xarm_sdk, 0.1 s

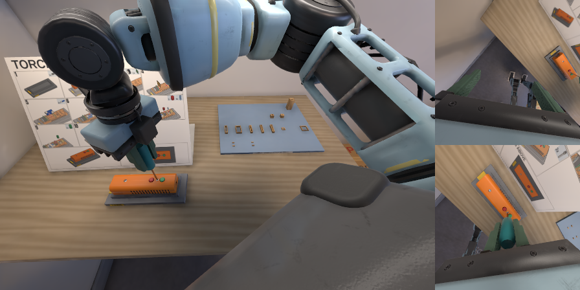R 472 -36 139, 0 1 -100, 55 -83 0, 25. L 469 288 265, 0 0 -100, 0 -100 0, 110. Base. Head -34 48. Camera 219 -45 412, 55 -38 -74, -56 -83 0
right.set_servo_cartesian([471.7, -36.3, 138.8, -179.8, -0.2, 33.4])
right.set_gripper_position(190)
left.set_servo_cartesian([469.0, 288.3, 265.3, 180.0, 0.0, 0.0])
left.set_gripper_position(850)
base.move(0.0, 0.0, 0.0)
head.move(-34.3, 48.1)

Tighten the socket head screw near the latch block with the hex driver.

right.set_servo_cartesian([472.3, -35.5, 139.3, -179.7, -0.4, 36.5])
right.set_gripper_position(3)
left.set_servo_cartesian([468.9, 288.5, 265.0, 180.0, 0.0, 0.0])
base.move(0.1, 0.1, 0.0)
